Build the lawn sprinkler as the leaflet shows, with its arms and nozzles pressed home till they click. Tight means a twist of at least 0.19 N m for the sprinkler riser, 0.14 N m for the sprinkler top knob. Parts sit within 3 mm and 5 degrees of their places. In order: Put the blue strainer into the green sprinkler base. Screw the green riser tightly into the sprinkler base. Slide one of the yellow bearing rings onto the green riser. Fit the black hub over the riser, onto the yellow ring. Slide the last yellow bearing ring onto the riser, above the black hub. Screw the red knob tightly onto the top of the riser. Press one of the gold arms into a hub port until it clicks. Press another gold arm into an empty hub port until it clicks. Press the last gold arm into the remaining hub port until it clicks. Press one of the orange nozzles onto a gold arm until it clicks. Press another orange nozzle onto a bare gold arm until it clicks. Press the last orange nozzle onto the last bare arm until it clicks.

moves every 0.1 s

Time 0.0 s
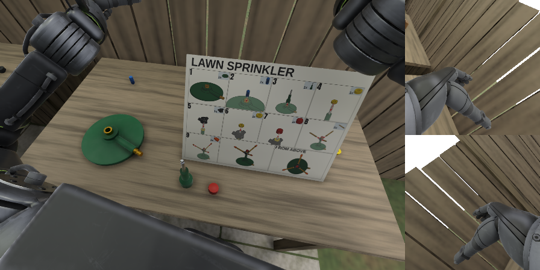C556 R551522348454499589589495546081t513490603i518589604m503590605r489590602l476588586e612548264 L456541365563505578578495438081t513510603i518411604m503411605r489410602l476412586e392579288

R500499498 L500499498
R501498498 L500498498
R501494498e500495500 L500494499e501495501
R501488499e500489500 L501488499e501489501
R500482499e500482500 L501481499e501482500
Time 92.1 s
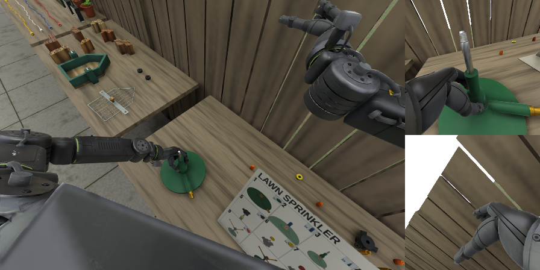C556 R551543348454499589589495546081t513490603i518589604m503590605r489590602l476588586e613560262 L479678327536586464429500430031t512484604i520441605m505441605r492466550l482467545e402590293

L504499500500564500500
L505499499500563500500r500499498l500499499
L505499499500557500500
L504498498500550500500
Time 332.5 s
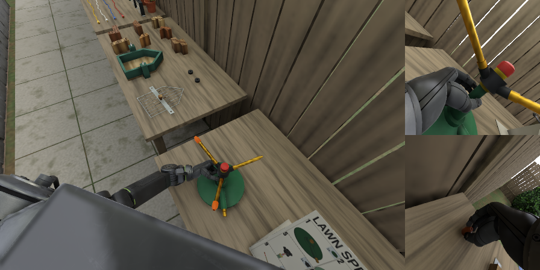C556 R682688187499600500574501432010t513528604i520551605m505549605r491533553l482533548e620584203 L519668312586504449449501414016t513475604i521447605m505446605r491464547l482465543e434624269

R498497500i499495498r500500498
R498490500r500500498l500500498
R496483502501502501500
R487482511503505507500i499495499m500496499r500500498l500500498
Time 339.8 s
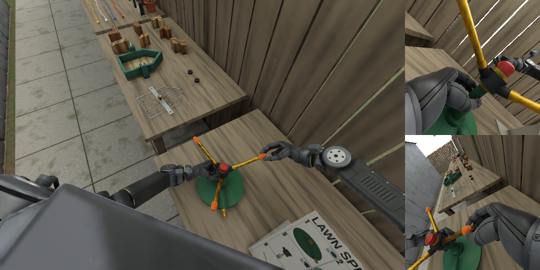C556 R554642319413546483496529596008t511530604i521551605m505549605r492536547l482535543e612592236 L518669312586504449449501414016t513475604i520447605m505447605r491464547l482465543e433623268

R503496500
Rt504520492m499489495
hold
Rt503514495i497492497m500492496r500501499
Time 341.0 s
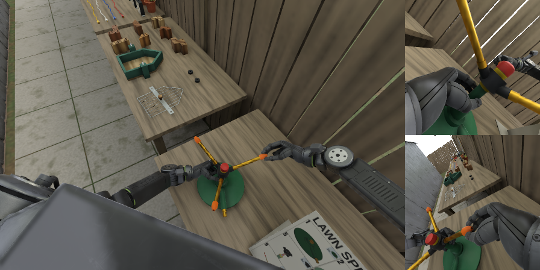C556 R555642319413546483496529596007t511530604i521551605m504548605r492537547l482535543e612593236 L519669312586504449449501414016t513475604i520447605m505447605r491464547l482465543e434624268

R488504496t504522490i497488495m500489494
R485505496t505525489i497486495m500488494
R483506495
R482506494
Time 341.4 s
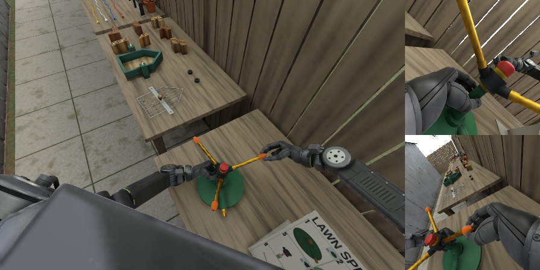C556 R553643320413547483497529596007t511530604i521551605m504548604r492537547l482535543e611593236 L518669312586504449449500414015t513475604i520448605m505447605r491464547l482465543e433623268

R481507494
R484505495
R490502497t508519491i495482493m500496499
R499498498
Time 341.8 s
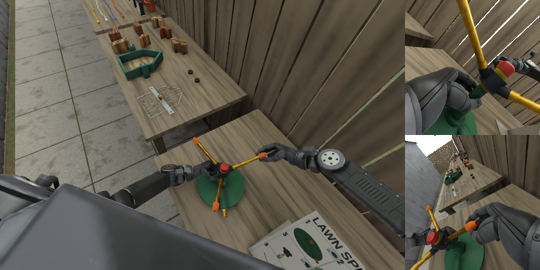C556 R550645318413546482496529596000t509539601i521549605m504542602r492537547l482535543e611594236 L519669312586504449449501414016t513475604i520447605m505447605r491464547l482465543e434624268

R509493501t506513494i496488496m500495498
R514490502t506514494i497489496m500493497
R515488503t505515492i497489495m500492495
R512490502t505516492i497486494m500490495
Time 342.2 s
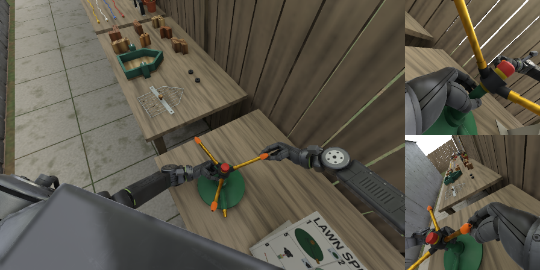C556 R554643319413546482496529595000t511541601i520547605m505544604r492537547l482535543e613593236 L519668311586504449449501414016t513475604i520447605m505447606r491464547l482465543e434624267

hold
R500497499i498491496
hold
Rt501492504i501503502m498498501r500497509l501498507
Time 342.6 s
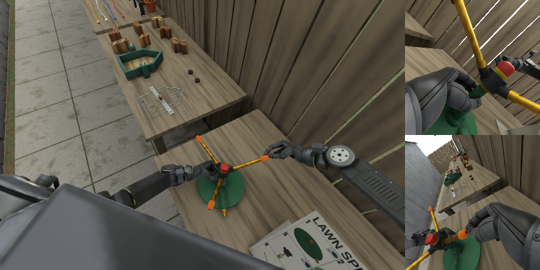C556 R556642319413546482496529596000t512541601i519543604m507545604r492537547l482535543e613593236 L519669312586504449449501414016t513475604i520447605m505447606r491464547l482465543e434624268

Rt501495504i501500502m498497501
R498499499i501499501
R499499499t502501500i500497499m499494498r500500502
R506496501t502514494i498491496m499490494r500501498l500500499
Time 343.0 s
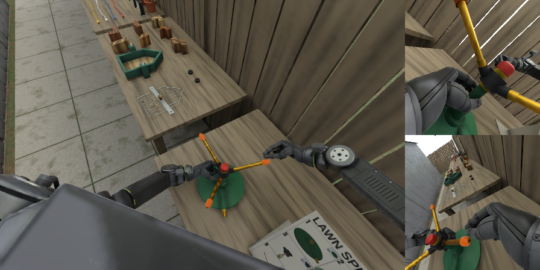C556 R556642320413546482496529596000t513537604i520544605m506543606r492534555l482533550e613593236 L519669312586504449449501414016t513475604i520447605m505447606r491464547l482465543e434624268

R511494503t503524488i497487494m498486492r500500497l500500498
Rt503523488m498487492
R504497501r500500498l501500498
Rt501515492i496495497m498490494r500500498l501501498
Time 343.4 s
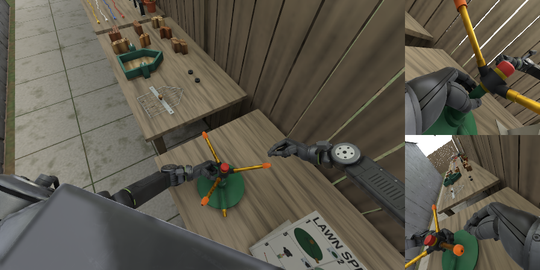C556 R559640320413546482496529596000t514542602i522539604m505541605r492534552l482533547e613592236 L519669312586504449449501414016t513475604i520447605m505447606r491464547l482465543e434624268

Rt500506497i497499499m500495497r500500498
Rt499497501i498502501m499500500r500500498l500500498
Rt498497500r500500498l500500498 L499499499
Rt498497500i500499500r500501499
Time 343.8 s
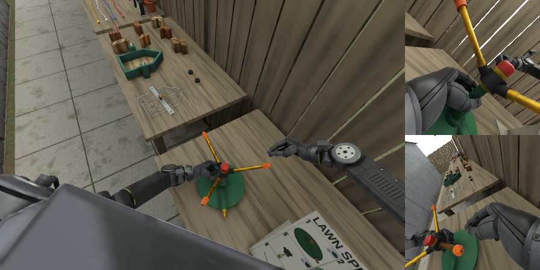C556 R559640321413546482496529596000t513541602i521543605m505540604r492534550l482534545e613592236 L519669312586504449449501414016t513475604i520447605m505447606r491464547l482465543e434624268

Ri500499500l500501500
Rm500500501l500500501
Rm499501501r499500501
R502497495500502500500t499495501i501502500m499504501l500500501
R507494490500505501500t499487502i502509501m500512502r500500502l500500502
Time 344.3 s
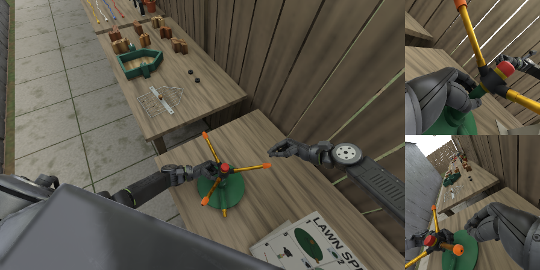C556 R560640320413546483497529596000t513539602i521544606m503541605r491534550l482534546e614592236 L519669312586504449449501414016t513475604i520447605m505447606r491464547l482465543e434624268

R509493484500509502500t499479502i502517501m499519502l500500503
R508494480500511502500t499481501i501516500m501518500r500500502
R504496479500512502500t500488500m501511499
R502498480500511502500i498504499m501504499r500500502l500500501
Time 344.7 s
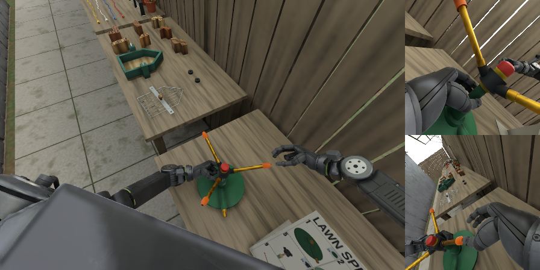C556 R562638314411544495509529595030t512519604i523560606m504561606r492534553l482534548e617589227 L519669312586504449449501414015t513475604i520447605m505447606r491464547l482465543e434624268

R500499484500508502500m501501500
R499499489500505502500t501500501i498500500r500500502
R499499494500503501500m501499500l500500501
R499499497
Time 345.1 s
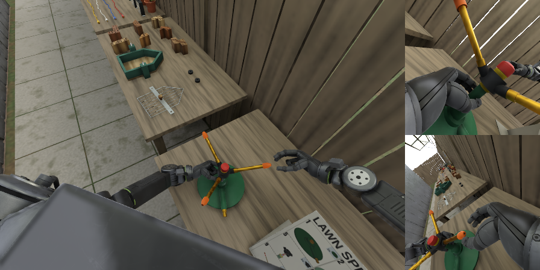C556 R563638311410543501515530594030t512518604i521561606m505561606r492534555l482534549e619587222 L519669312586504449449501414015t513475604i520447605m505447606r491464547l482465543e434624268

R499499498t500501500r500499501
Rl501499500
hold
hold
R491503499499499496500
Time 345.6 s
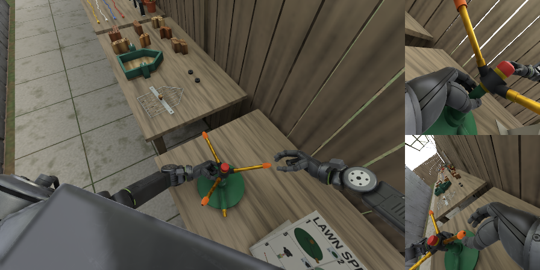C556 R563638311410543501515530594029t513519604i520561606m505560606r492533555l482533550e619587221 L519669312586504449449501414015t513475604i520447605m505447605r491464547l482465543e434624268

R484506499499499492500t500502500i499496500m500497500
R480507499500499492500t500505500i499494500m500494500
R483506499i500494500
R489504499t500504500i500494500m500494500
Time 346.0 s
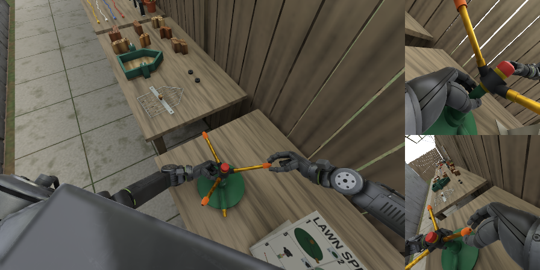C556 R557641311413550500516529594020t513523604i520555606m505555606r492533555l482533550e620586224 L519669312586504449449501414016t513475604i520447605m505447606r491464547l482465543e434624268

Rt500504500i500494500m500494500
Rt500504500i500493500m500494500
Rt500504500i500493499m500494499
Rt500499500i500493499m500499499
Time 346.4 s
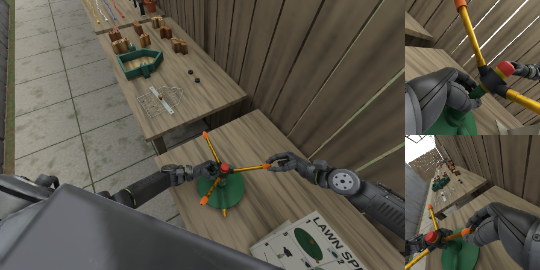C556 R557641311413550500516529594011t513525605i520548606m505549606r492533555l482533550e619586225 L519669312586504449449501414015t513475604i520447605m505447606r491464547l482465543e434624268

Rt500503499i500498499m500498499
Rt501508498i499498499m500497499r500500499
Rt501513497i499497499m500495498r500500497l500500498
Rt501509498i499497499m500496499
Rm499495498
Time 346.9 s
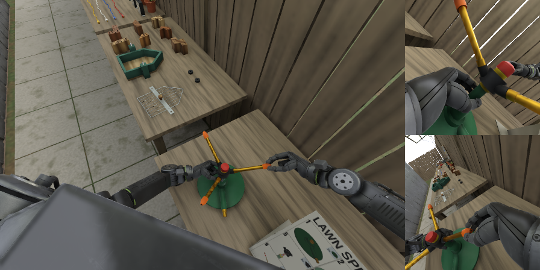C556 R557641311413550500516529594009t513526604i520547606m506549606r492533553l482533548e619586225 L519669312586504449449501414015t513475604i520447605m505447605r491464547l482465543e434624268

R498500499i499496499r500500498l501500498
Rr500500498
Rt501508498r500500498l501500498
Rt501511497i499495498m500494497r500500498l500500498
R498500499500500502500t502517494i498493497m500491496
R499501499500500505500t502518493i498492496m500491495r500501498
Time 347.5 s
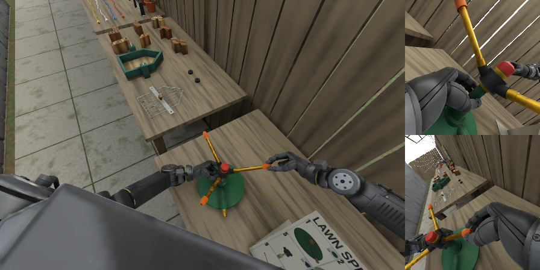C556 R556641311413549500516529594009t512526604i520546605m505548605r492533550l482533545e619586225 L519669312586504449449501414015t513475604i520447605m505447605r491464547l482465543e434624268

R499502499500500508500t502519493i498492497m500490495l500501499
R499502499500500508500m499489495
R500501499500500506500r500501499l500501499
hold
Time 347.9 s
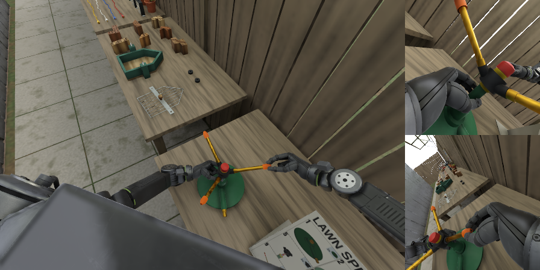C556 R557642311409541500513530594008t512527604i519546605m505549606r492534549l482534544e617590223 L519669312586504449449501414015t513475604i520447605m505447605r491464547l482465543e434624268

R500499499
hold
Rt503518494r499501499l500501499
hold
hold
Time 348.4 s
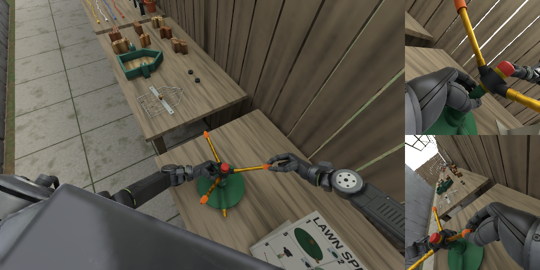C556 R557642311409541500513530594007t512527604i519546605m504548606r491535547l482535543e617590223 L519669312586504449449501414015t513475604i520447605m505447606r491464547l482465543e434624268

Rt501509497i500496498m500494497
Rt500499500i500499500m500499500r501499501l500499501
R498499499501500500500i500501500m500501500
Rt500499500i499502500m500502500
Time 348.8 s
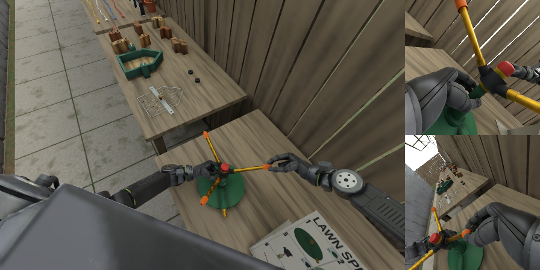C556 R557642311409541500513530595010t512525604i520546605m504549606r492535548l482534544e617590223 L519669312586504449449501414015t513475604i520447605m505447605r491464547l482465543e434624268

Rt500499500i500503500m500503500
Rt500498500i500503500m500503500e501497503
R499500499t501493500i500511500m500508500r500500502l500500501
Rt501494500i500509500
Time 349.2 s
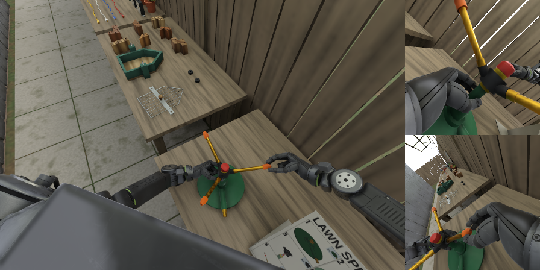C556 R557642311409540500513530595021t512521604i520553605m504555606r492534549l482534544e617590223 L519669312586504449449501414016t513475604i520447605m505447606r491464547l482465543e435624268

Rt501497500m501505499r499499505l501499504
Rt500501500r499499503l500500503
R499499499499500500500r500499503l500500503
Rr500500502l500500502
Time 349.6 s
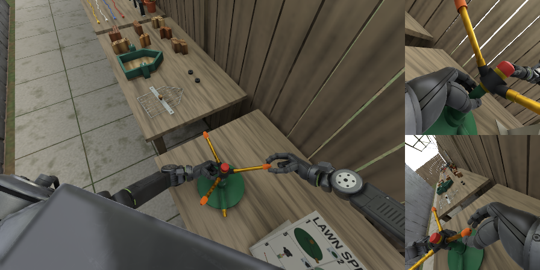C556 R557642311408540500513530594025t512521604i520557605m505558605r492533553l482534548e617590223 L519669312586504449449501414015t513475604i520447605m505447606r491464547l482465543e435624268

hold
Rr500501502l501499502
hold
R499499499500500499500r500500501
R497500499501502497500
